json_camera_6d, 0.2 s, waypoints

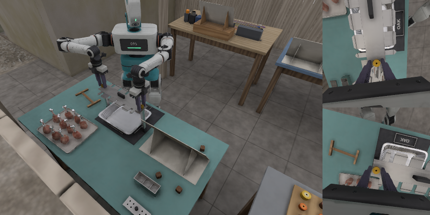R -412 -157 1359, 0 72 70, 84 37 -39, 36. L -123 -7 1206, 0 71 70, 56 -58 59, 36. Base. Camera 1091, -1 -71 -70
{"right": {"position": [-0.412, -0.157, 1.359], "rotation": [0.538, -0.591, 0.601, 0.843, 0.373, -0.388], "gripper": 0.036}, "left": {"position": [-0.123, -0.007, 1.206], "rotation": [-0.829, -0.391, 0.401, 0.560, -0.584, 0.588], "gripper": 0.036}, "base": [0.000, 0.000, 0.000]}

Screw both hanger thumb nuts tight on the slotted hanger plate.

{"right": {"position": [-0.412, -0.157, 1.359], "rotation": [0.076, -0.697, 0.713, 0.997, 0.049, -0.058], "gripper": 0.036}, "left": {"position": [-0.123, -0.007, 1.206], "rotation": [-0.996, -0.062, 0.068, 0.092, -0.699, 0.709], "gripper": 0.036}, "base": [0.000, 0.000, 0.000]}
